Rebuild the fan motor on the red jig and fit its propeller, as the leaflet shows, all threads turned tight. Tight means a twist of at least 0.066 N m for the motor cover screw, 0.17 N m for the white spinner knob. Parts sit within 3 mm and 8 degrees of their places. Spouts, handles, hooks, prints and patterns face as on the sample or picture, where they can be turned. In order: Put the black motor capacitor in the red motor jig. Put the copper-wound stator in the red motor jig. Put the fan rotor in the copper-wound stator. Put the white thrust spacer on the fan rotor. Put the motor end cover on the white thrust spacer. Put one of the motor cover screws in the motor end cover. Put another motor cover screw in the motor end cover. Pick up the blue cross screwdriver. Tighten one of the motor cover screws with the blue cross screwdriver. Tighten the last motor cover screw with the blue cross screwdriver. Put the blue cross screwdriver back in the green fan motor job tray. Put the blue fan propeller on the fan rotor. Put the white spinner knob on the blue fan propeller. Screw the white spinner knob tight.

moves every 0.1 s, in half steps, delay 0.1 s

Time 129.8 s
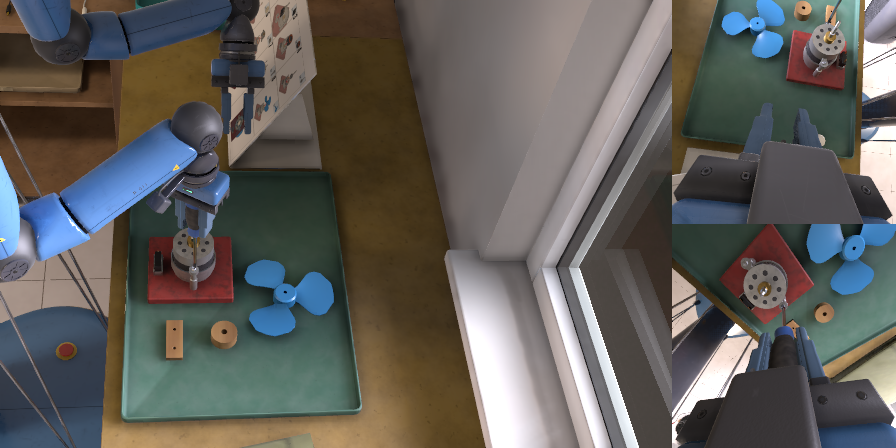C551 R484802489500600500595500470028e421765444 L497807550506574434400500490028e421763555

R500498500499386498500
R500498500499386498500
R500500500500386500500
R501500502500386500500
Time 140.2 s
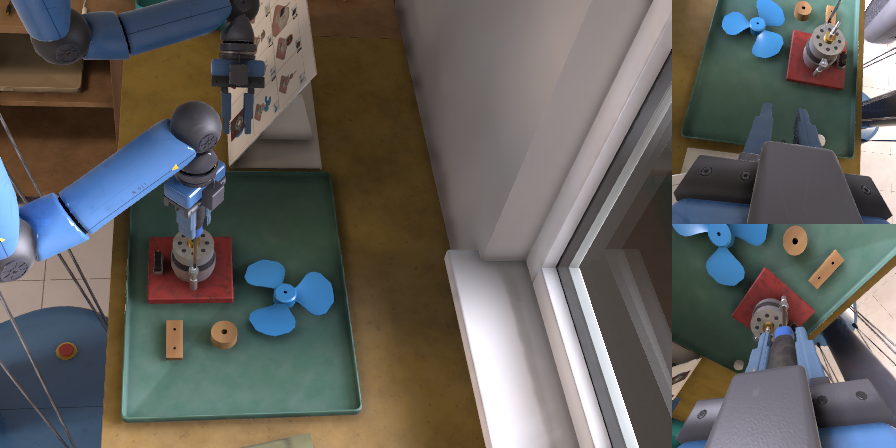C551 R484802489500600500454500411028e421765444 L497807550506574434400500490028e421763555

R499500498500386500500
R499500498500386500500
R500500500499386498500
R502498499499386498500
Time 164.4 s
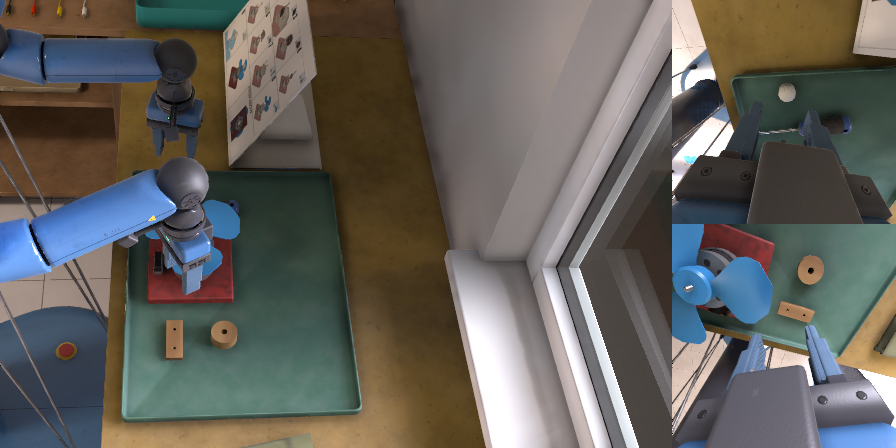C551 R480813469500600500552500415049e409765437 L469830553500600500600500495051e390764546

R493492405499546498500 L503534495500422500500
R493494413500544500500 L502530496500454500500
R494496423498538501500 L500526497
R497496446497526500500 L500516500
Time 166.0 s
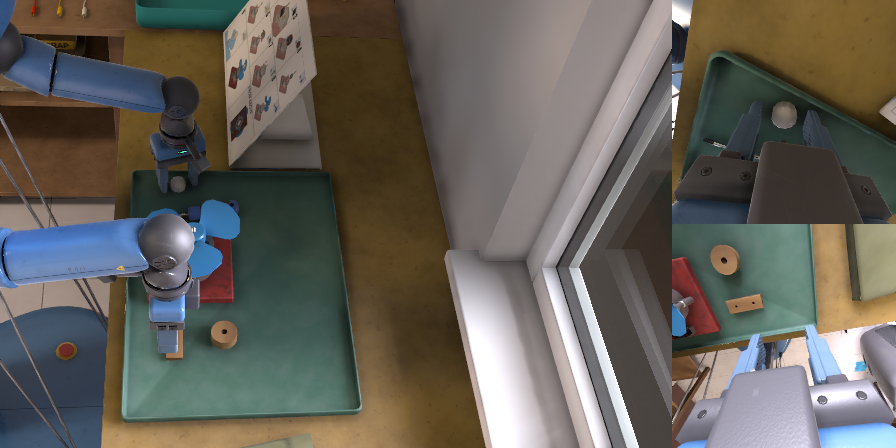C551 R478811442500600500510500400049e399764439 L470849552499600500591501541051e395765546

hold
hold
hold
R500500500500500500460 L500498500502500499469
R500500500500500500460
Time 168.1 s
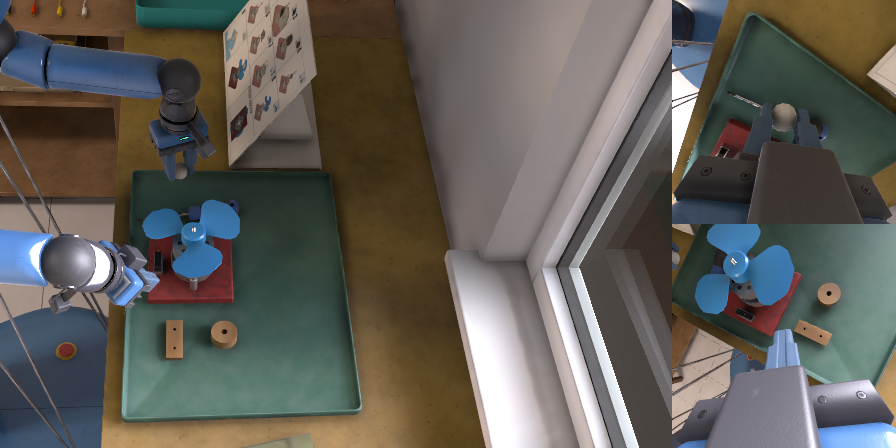C551 R468814469543576549569507428000e366750438 L472829541500600501588499548028e393764548

R505524557512480477500 L516468438498488501500
R517538556 L517464432500486500500
R522540549 L518460426500484500500
R524534540 L520456420498484501500
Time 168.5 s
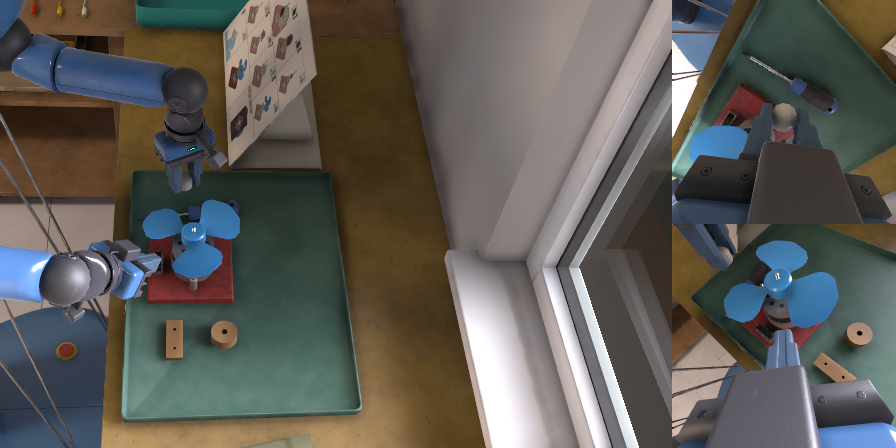C551 R469819482546562563581500441000e369752430 L476822527500600501583500556028e399765549

R522528531 L520454417498484501500
R516522523 L520454417498482501500
R509512514 L518472426498484501500
L513494440500488500500
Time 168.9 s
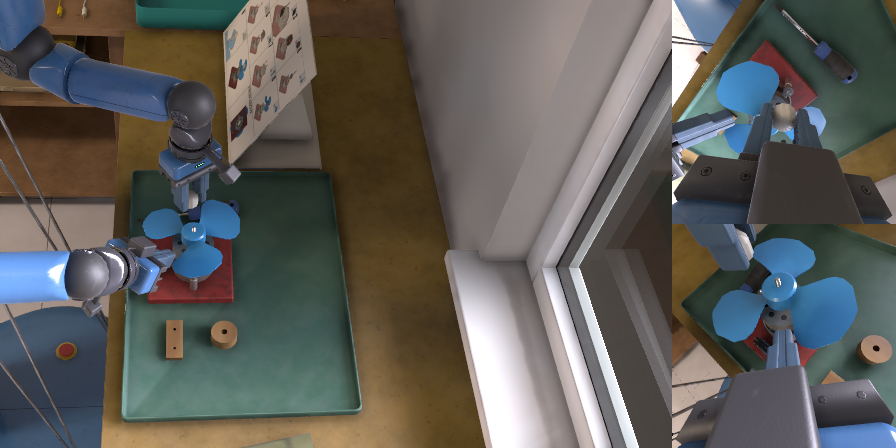C551 R473826490546562564581500441000e379756425 L480812509499600500575500567028e410765544

L507510461499492498500
L501520486
L500518500
hold
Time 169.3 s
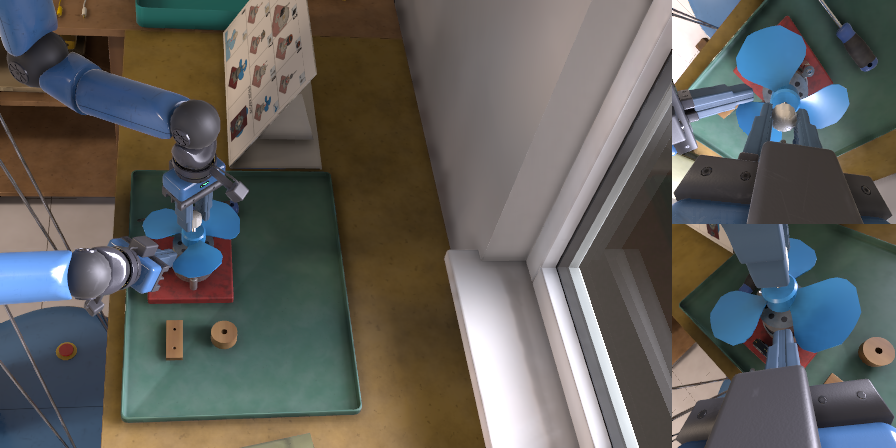C551 R474826490546562564581500441000e380756425 L482813500499600500570500571028e415764541

hold
hold
L500500500
L500504500
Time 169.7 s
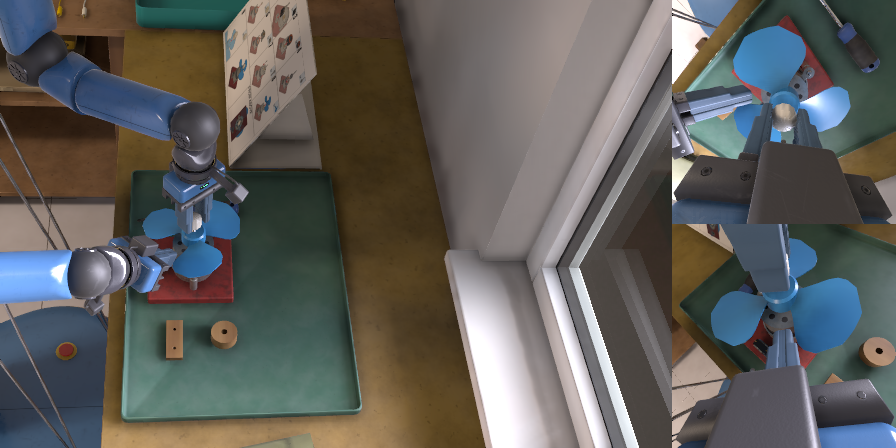C551 R474826490546562563581500441000e380756425 L482814500500600500570501571028e414765541

L501508502
L501508502
L503508500
L502508499
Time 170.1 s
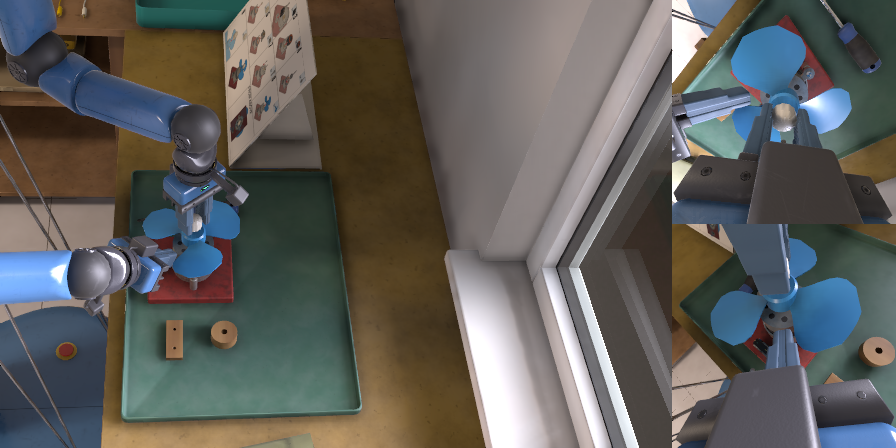C551 R474826490546562563581500441000e380756425 L482815500500600500570501571028e414765541

L500508500
L498508501
L500508500
L500506500
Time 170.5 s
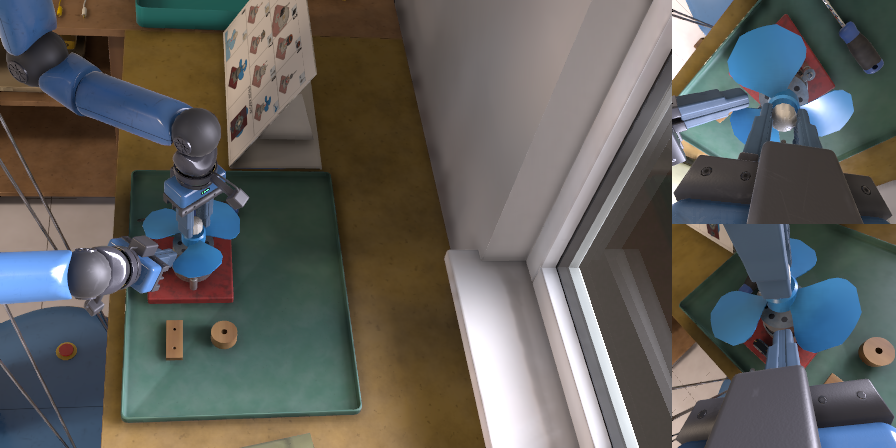C551 R474826490546562563581500441000e380756425 L483817500500600500570501571028e414765541

hold
hold
L500502500500546500500
L499502498500592500500
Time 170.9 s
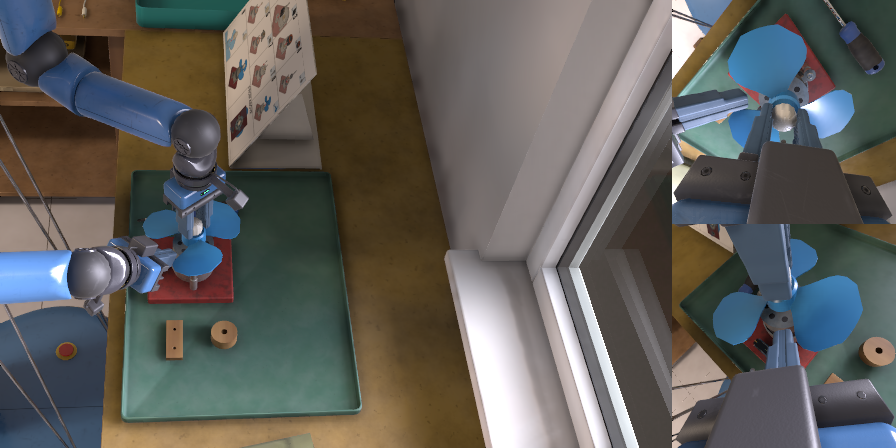C551 R474826490546562563581500441000e380756425 L483818500500600500574500568028e414765541

L500502500500606500500
L500502500498608501500
L500502500498610501500
L500502500500610500500
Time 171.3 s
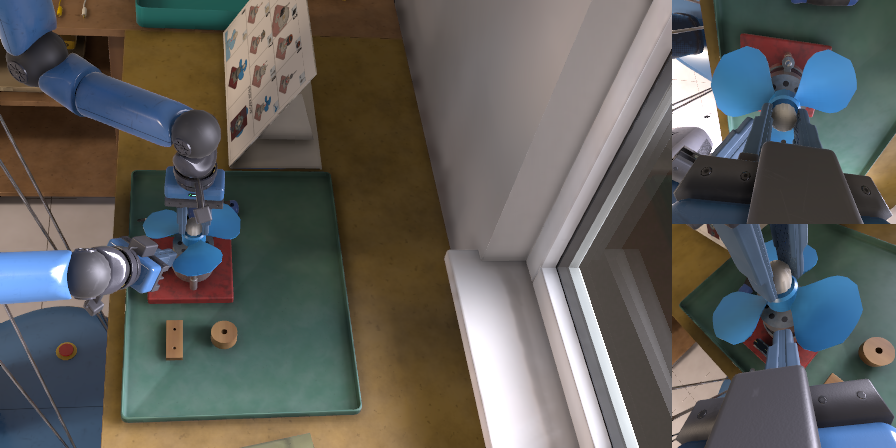C551 R474826490546562563581500441000e380756425 L482818500499600500600501494028e414765541

L500502500500610500500
L500502500500610500500
L501502502497610500500
L501502502497608500500
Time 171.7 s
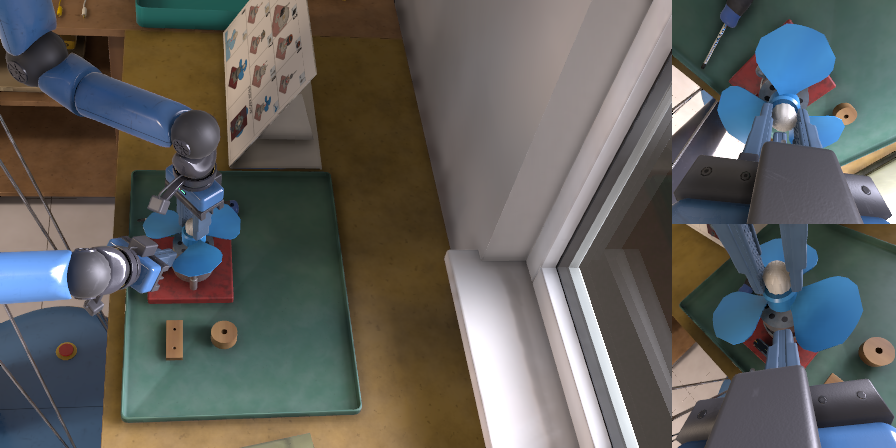C551 R474826490546562563581500441000e380756425 L482818500500600500562500422028e414765541

L502502499500608500500
L502502499500610500500
L502502499499610498500
L502502499499608498500
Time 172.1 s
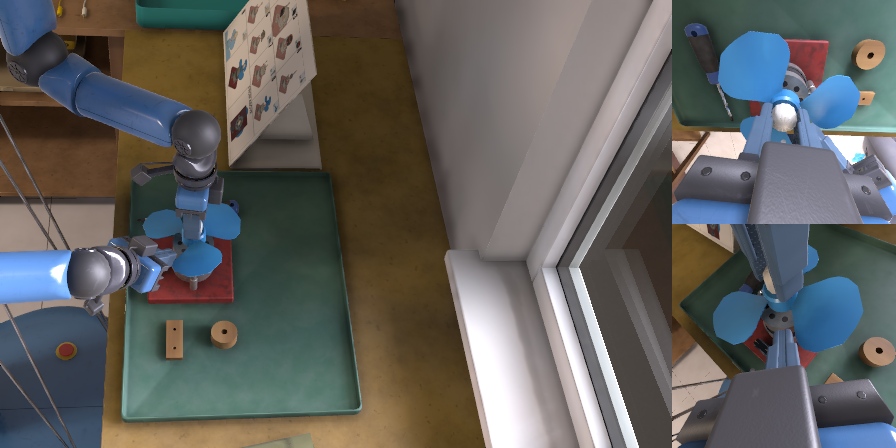C551 R474826490546562563581500441000e380756425 L482818500499600500485500401028e414765541

R500500500 L502502499499608498500
L502502499499610498500
L502502499499610498500
L502502499500610500500
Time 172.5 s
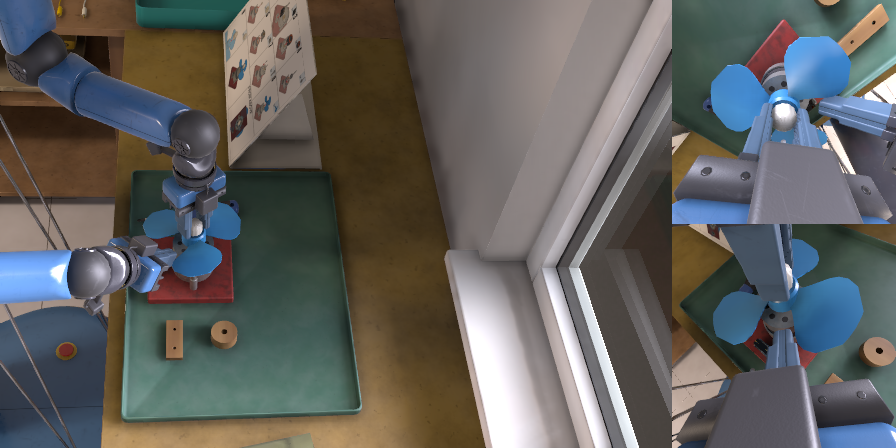C551 R473826490546562563581500441000e380756424 L482818501500600500417500444028e414765541

L502502499498608501500
L502502499498608501500
L500502500499610498500
L500502500499610498500
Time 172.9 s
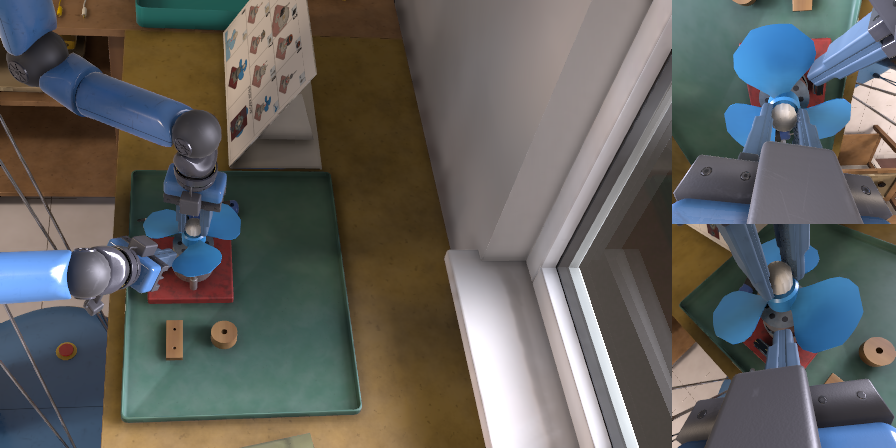C551 R473826490546562563581500441000e380756424 L482818501499600500403499523028e414765541

L500502497500610500500
L500502497500610500500
L500502500497608500500
L500502500497608500500
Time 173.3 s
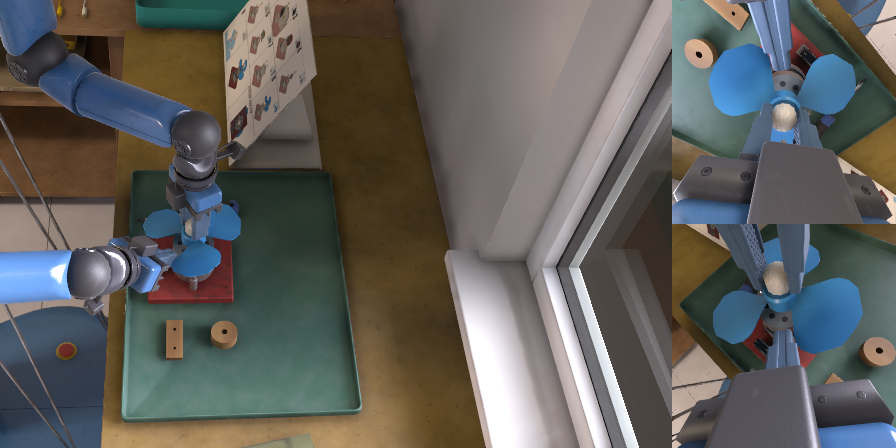C551 R474826490546562563581500441000e380756424 L483818500499600500452500588028e414765541

L499502498500610500500
L499502498500602500500
L500502500497564500500
hold
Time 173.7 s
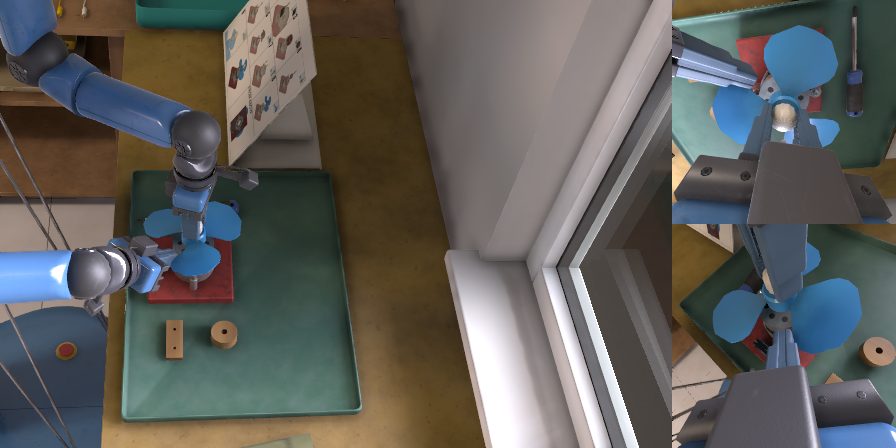C551 R474826490546562563581500441000e380756424 L483818500499600500525500597028e414765541

L499502498500504500500
hold
hold
L500502500498500501510
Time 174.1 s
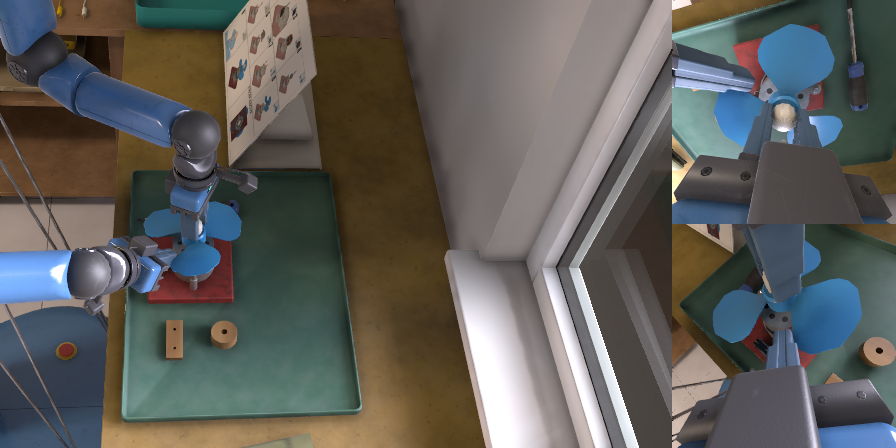C551 R474826490546562563581500441000e380756424 L483818500500600500529500596028e414765541

L500502500500500500509
hold
hold
L500500500498492501500
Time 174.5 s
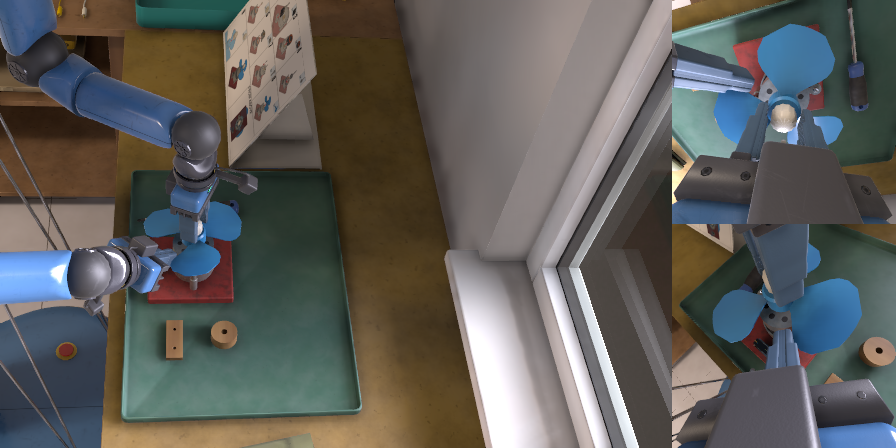C551 R474826490546562563581500441000e380756424 L483818500500600500529500596037e414765541

L500500500498454501500
L500500500500414500500
L498498501502396499500
L498498501500392500500
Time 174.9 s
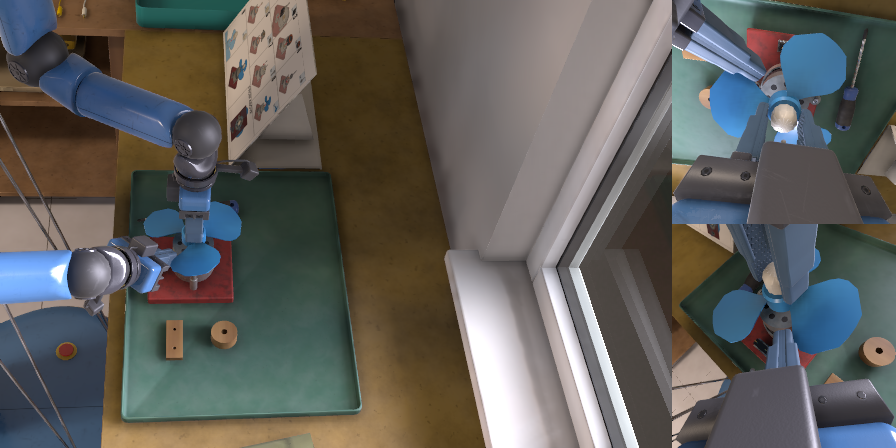C551 R474826490546562563581500441000e380756424 L483818500499600500485500599037e414765541

L500500500500392500500
L502500499501392502500
L500500500501392502500
L500500500500392500500
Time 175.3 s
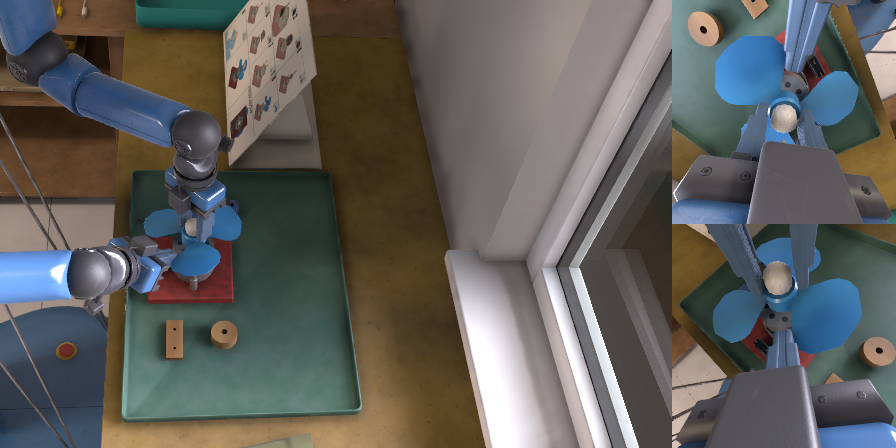C551 R474826490546562563581500441000e380756424 L483818500499600500417500555037e414765541

L500500500500392500500
L498498501500392500500
L500498500501392502500
L500500500501392502500
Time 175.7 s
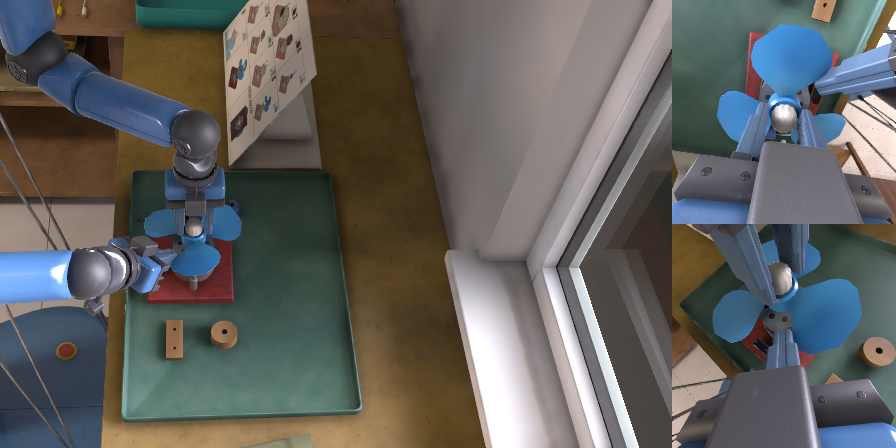C551 R474826490546562563581500441000e380756424 L482818501500600500403500476037e414765541

L500500500500394500500
L499500498500394500500
L499498498500392500500
L500498500501392502500
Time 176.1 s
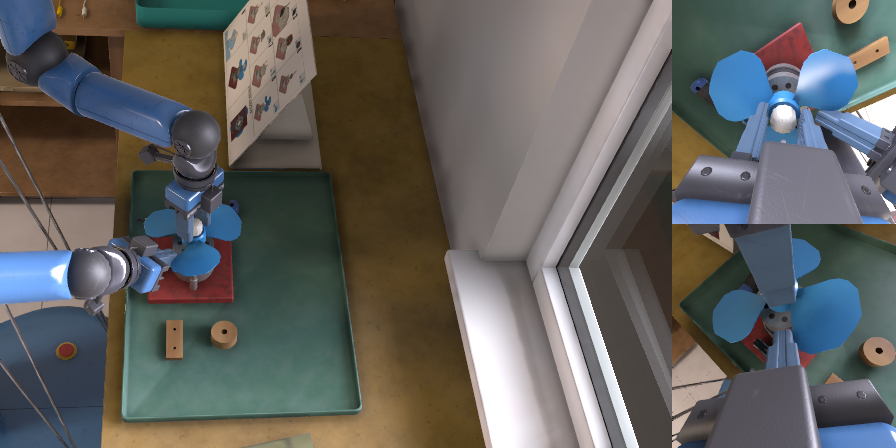C551 R474826490546562563581500441000e380756424 L482818500500600500451499413037e414765541

L500500500501392502500
L500500500500392500500
L500500500500392500500
L500500500500392500500
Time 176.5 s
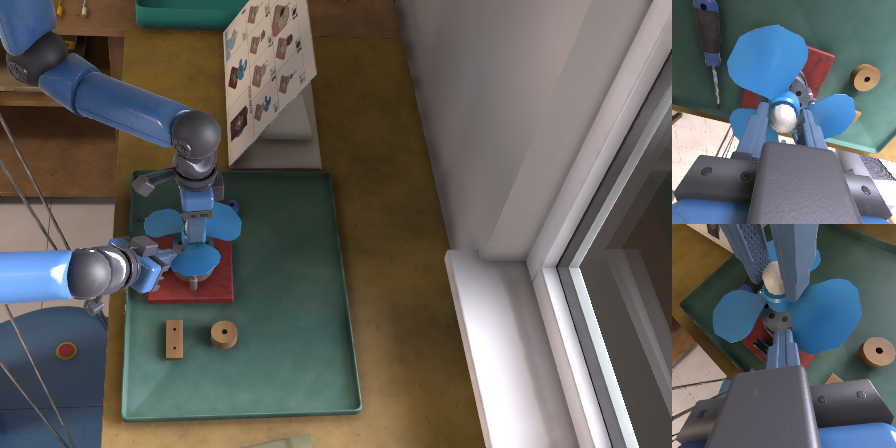C551 R474826490546562563581500441000e380756424 L482818500499600500532500405037e414765541

L500498500500392500500
L500498500500392500500
L500500500500392500500
L500500500501392502500
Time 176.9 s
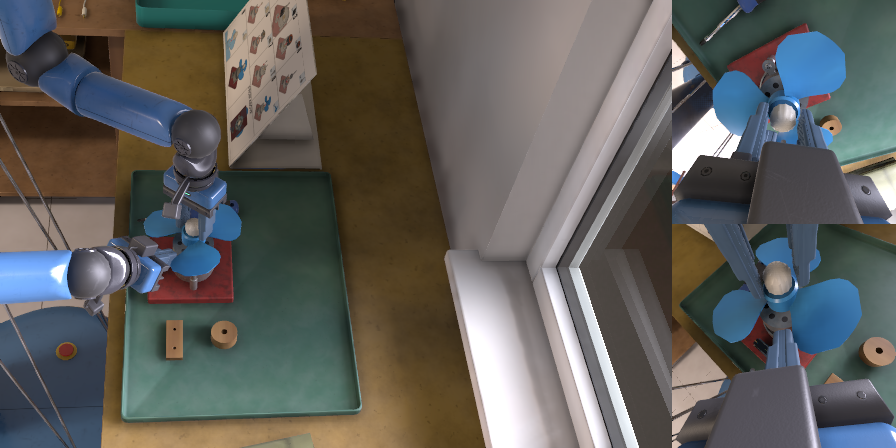C551 R474826490546562563581500441000e380756424 L483818500500600499591500459037e414765541

L500500500501392502500
L500500500500392500500
L500500500500392500500
L500498500500400500500
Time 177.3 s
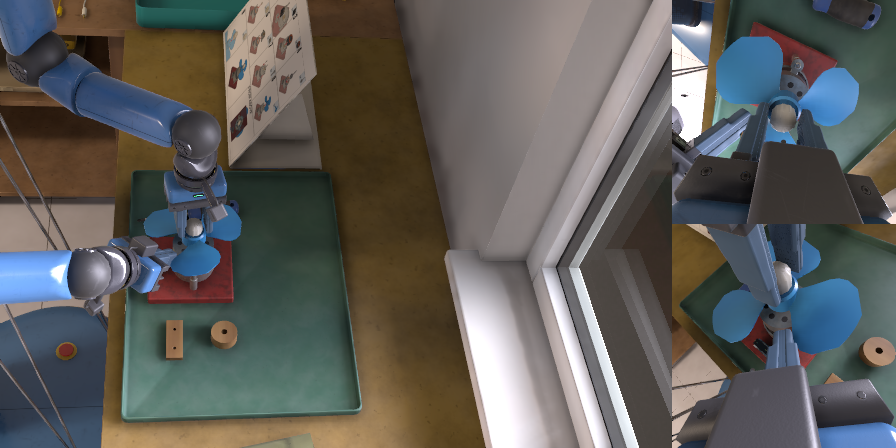C551 R474826490546562563581500441000e380756424 L482818500499600499592501540037e414765541

L500498500500438500500
L498500501500478500500
hold
hold
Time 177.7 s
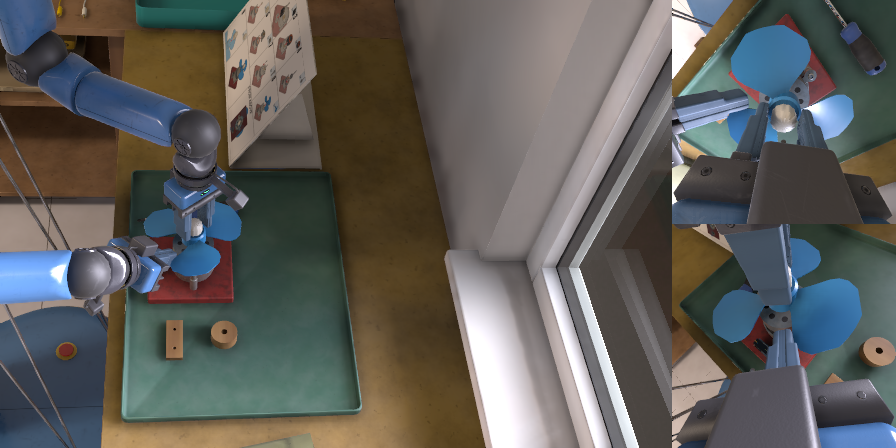C551 R474826490546562563581500441000e380756424 L482818500499600499570501572037e414765541

L502498499500502500482
hold
L500500500
hold
L498500501500506500500
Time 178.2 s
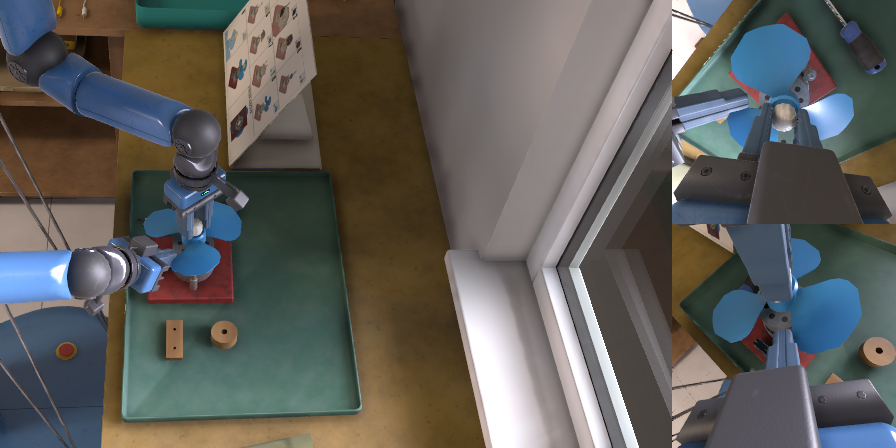C551 R474826490546562563581500441000e380756424 L483818500499600499570501571028e414765541

L500500500500546500500
L500500500500588500500
L500500500500604500500
L500500500500606500500
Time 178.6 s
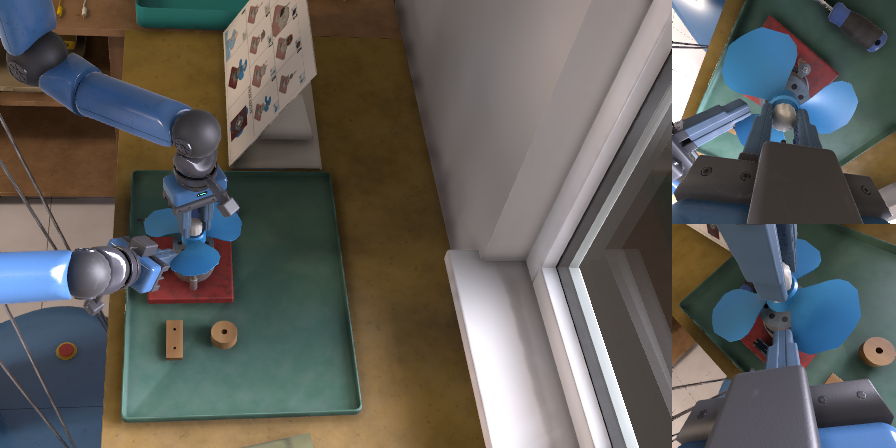C551 R474826490546562563581500441000e380756424 L482818500499600499590501543028e414765541

L500500500499608498500
L500500500499608498500
L500502500499608498500
L500502500499608498500
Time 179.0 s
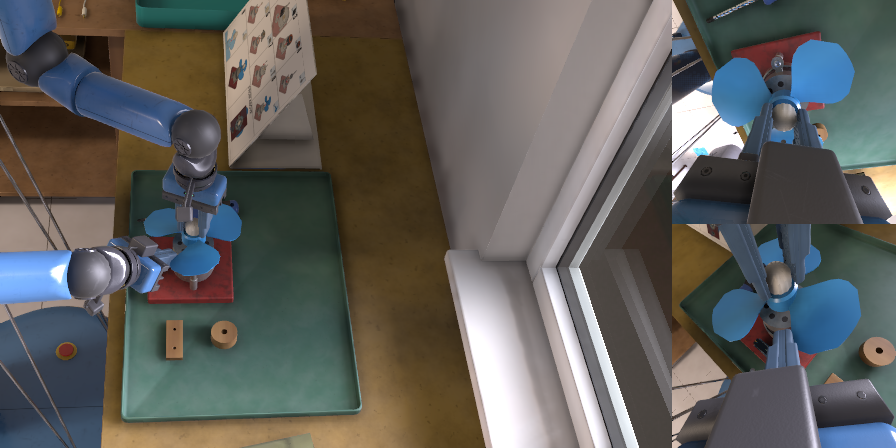C551 R473826490546562563581500441000e380756424 L482818500499600500593501463028e414765541

L500502500499608498500
L502502499500608500500
L502502499500608500500
L503502500497608500500
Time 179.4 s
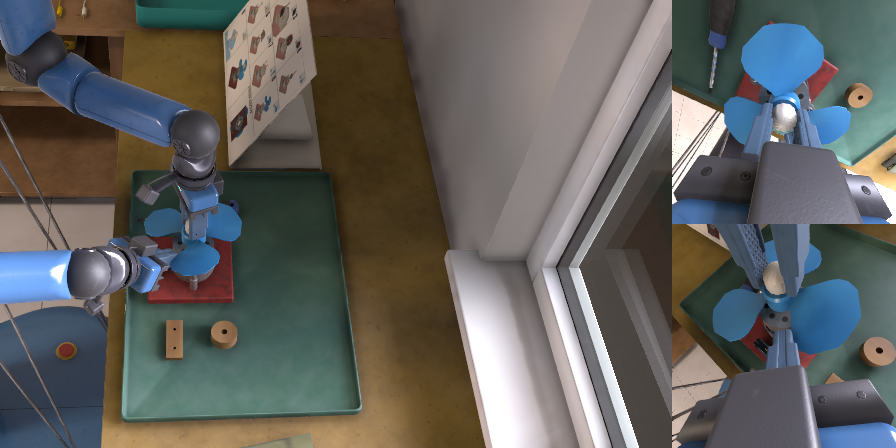C551 R473826490546562563581500441000e380756424 L482818500499600500535500406028e414765541

L502502499497608500500
L502502499499608498500
L502502499497608500500
L502502499498608501500
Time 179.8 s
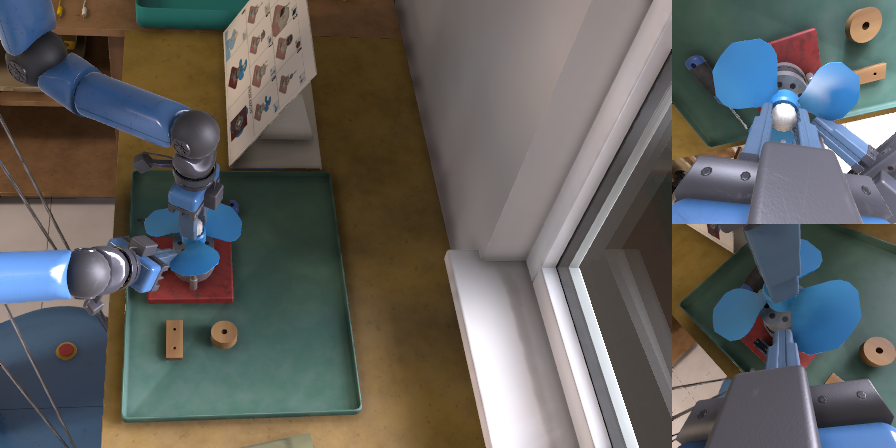C551 R473826490546562563581500441000e380756424 L482818501500600500455500411028e414765541

L502502499500608500500
L502502499499608498500
L502502499497608500500
L502502499498606501500
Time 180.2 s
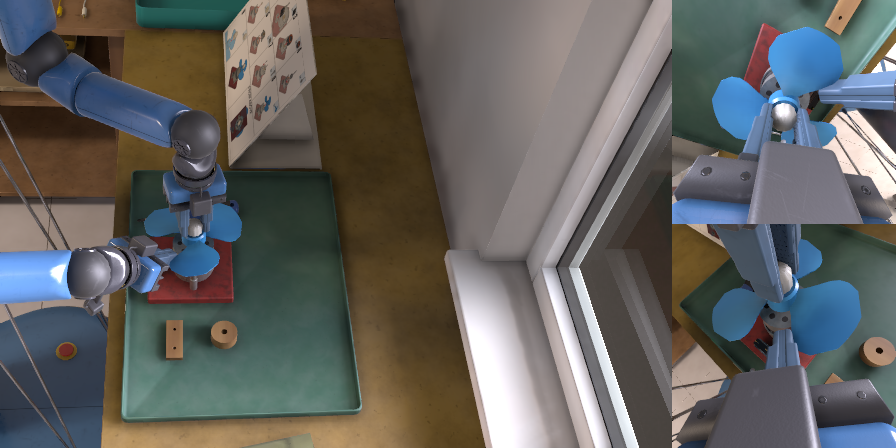C551 R473826490546562563581500441000e380756424 L482818501500600500404500473028e414765541

L500502497500608500500
L499502498499608498500
L500502500497608500500
L502502499498608501500
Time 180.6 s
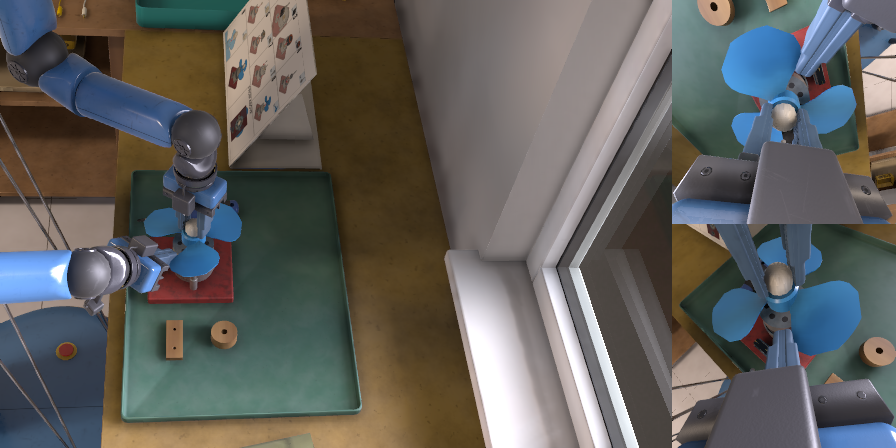C551 R474826490546562563581500441000e380756424 L482818501500600500415500553028e414765541

L500502497500608500500
L499502498499608498500
L500502500497608500500
L500502500498600501500
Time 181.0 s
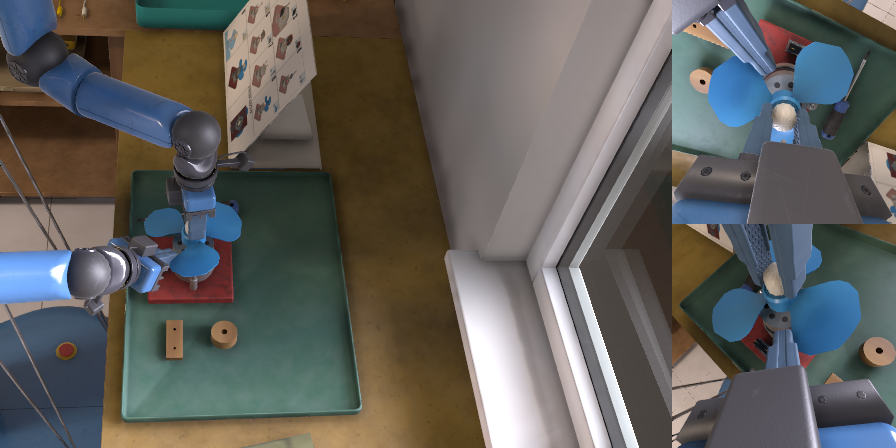C551 R474826490546562563581500441000e380756424 L483818500500600500481500598028e414765541

L499502498500562500500
hold
hold
hold
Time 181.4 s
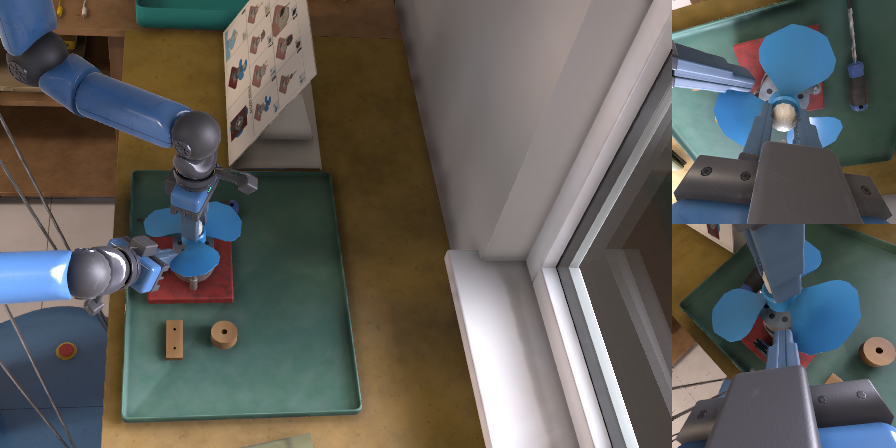C551 R474826490546562563581500441000e380756424 L483818500500600500529500596028e414765541

L500502500498500501510
L500502500498500501509
hold
hold
